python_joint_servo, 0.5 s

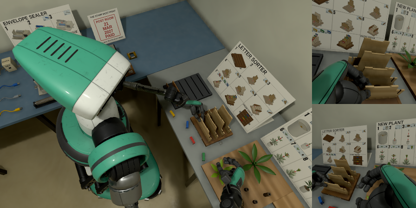R joints -16 46 42 116 94 -74 17, 406 -363 218, 5 71 -70, 100 -7 -1, 19, tips 15 30 124, 23 64 125, 6 64 125, -10 40 66, -21 40 60. L joints 30 17 -48 103 20 -49 77, 494 -109 78, 1 -76 -65, -99 -7 7, 0, tips 15 -40 125, 25 -52 126, 7 -55 125, -10 -43 55, -22 -42 50. Torso joints 244. Base. Camera 86 -406 1058, 21 44 -87, 89 -46 -2
right.servo_j([-0.275, 0.804, 0.741, 2.029, 1.647, -1.287, 0.297])
right.gripper.move(0.019)
right.move_thumb(0.015, 0.030, 0.124)
right.move_index(0.023, 0.064, 0.125)
right.move_middle(0.006, 0.064, 0.125)
right.move_ring(-0.010, 0.040, 0.066)
right.move_little(-0.021, 0.040, 0.060)
left.servo_j([0.521, 0.300, -0.838, 1.790, 0.346, -0.855, 1.346])
left.gripper.move(0.000)
left.move_thumb(0.015, -0.040, 0.125)
left.move_index(0.025, -0.052, 0.126)
left.move_middle(0.007, -0.055, 0.125)
left.move_ring(-0.010, -0.043, 0.055)
left.move_little(-0.022, -0.042, 0.050)
torso.move(0.244)
base.move(0.000, 0.000, 0.000)

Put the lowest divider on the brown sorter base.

right.gripper.move(0.018)
right.move_middle(0.006, 0.063, 0.125)
right.move_little(-0.021, 0.039, 0.059)
left.servo_j([0.518, 0.297, -0.840, 1.784, 0.342, -0.850, 1.346])
left.move_thumb(0.016, -0.046, 0.123)
left.move_index(0.024, -0.048, 0.125)
left.move_middle(0.006, -0.052, 0.124)
left.move_ring(-0.010, -0.044, 0.055)
left.move_little(-0.021, -0.041, 0.051)
